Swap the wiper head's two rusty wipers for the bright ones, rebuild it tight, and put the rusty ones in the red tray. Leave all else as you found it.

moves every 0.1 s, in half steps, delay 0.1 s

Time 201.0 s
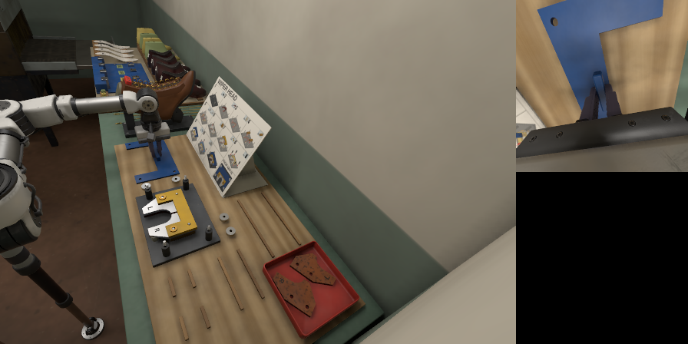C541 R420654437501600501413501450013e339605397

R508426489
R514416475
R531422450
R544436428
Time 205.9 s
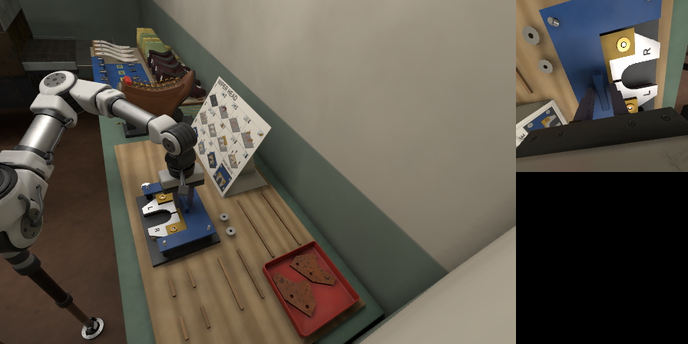C541 R462640367499600500413499450027e380582404

R473446521500458500500e464498496
R446466539500446500500e436516497
R424492553498438501500
R412506561500432500500
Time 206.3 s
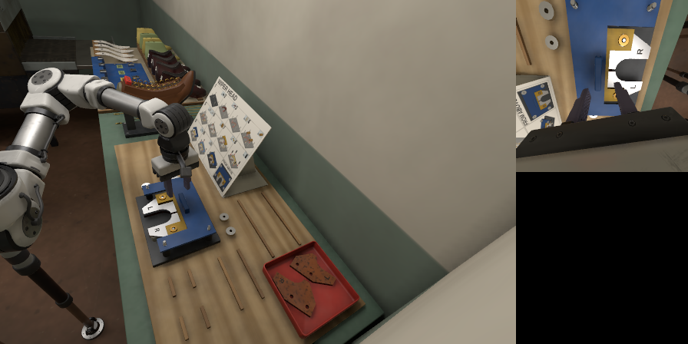C541 R456631371500600499431499428043e372582403

R411508559500430500500
R411508559501428502500
R412510561501428502500
R416518559501430502500
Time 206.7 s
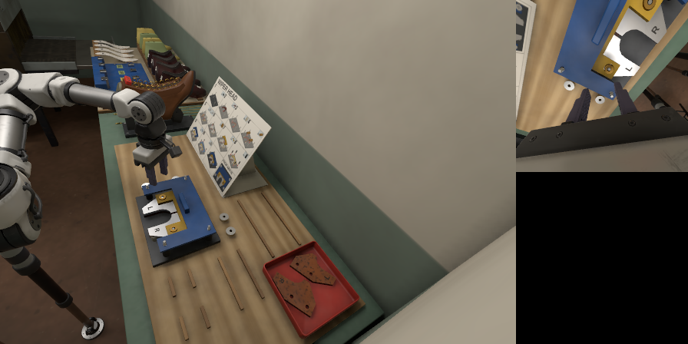C541 R438632383500600499474499403043e349583397

R425528552500436500500
R454550533500444500500
R480568515500452500500
R496572502501462502500
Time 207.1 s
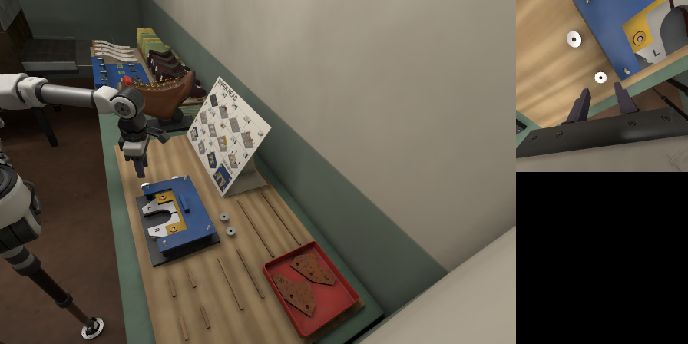C541 R424638393500600499520499402043e334584388

R499560498501472502500
R501534497500484500500
hold
R500502500
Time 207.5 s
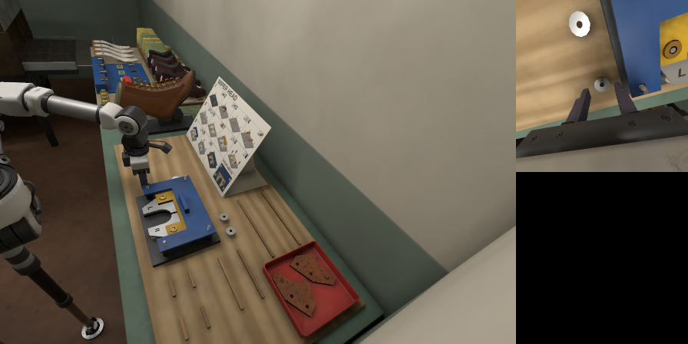C541 R423650394500600499540499409043e333586388

R500500500
R500496500
R500478500
R501464502
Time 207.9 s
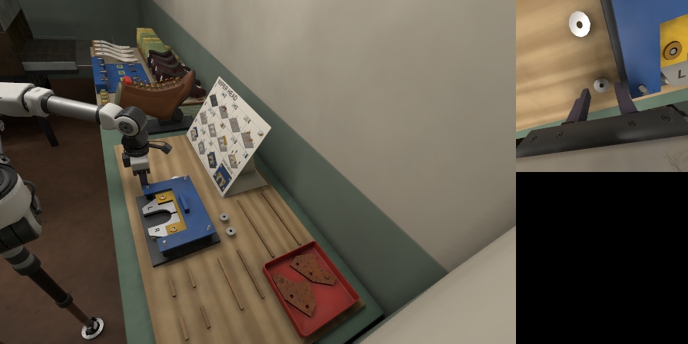C541 R423650393500600499541499409043e333586388

R503474501502500499500
R503498501
R503530501
R503550501
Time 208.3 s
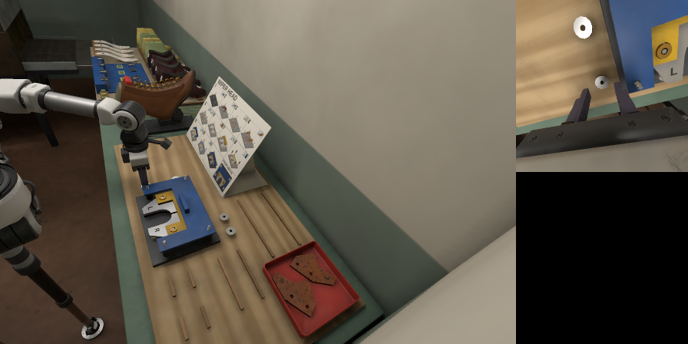C541 R424646394500600500541500409043e333584388

R500552500
R500542500
R500524500
hold
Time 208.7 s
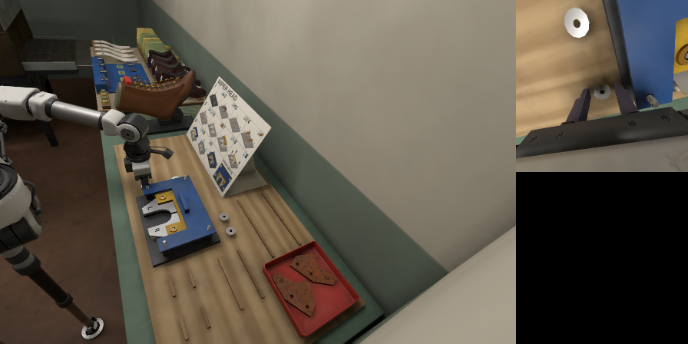C541 R424656394500600500541499409043e334588389

hold
R500500500500500500460
R500500500500500500460
R500500500500500500460
hold
R500500500500500500460
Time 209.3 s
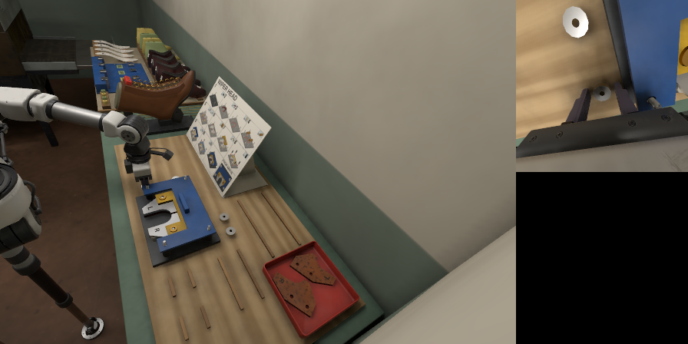C541 R424656394500600500541500409043e334589390

hold
hold
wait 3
R500478500500468500500
R500456500500434500500
